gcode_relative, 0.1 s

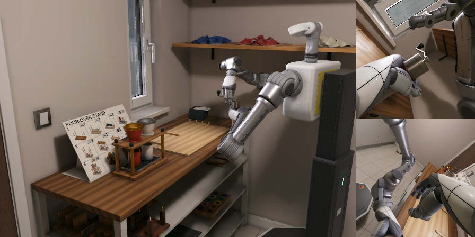R 443 147 1116, 1 -4 -100, -34 94 -4, 34, tips 14 25 134, 26 76 136, 7 76 135, -11 43 71. L 493 -8 1046, 34 -93 14, -94 -35 -5, 0, tips 19 -44 120, 22 -46 100, 6 -37 95, -10 -35 87. Base. Camera -753 1694 1564, 70 -66 -27, -69 -73 -1

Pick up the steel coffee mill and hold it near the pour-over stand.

T1 G91 G1 X0.3 Y0.3 Z-0.2
T2 G91 G1 X0.3 Y0.3 Z-0.1
T2 M100 (thumb) 0.0 3.0 2.1
M100 (base) -1.4 13.7 0.6
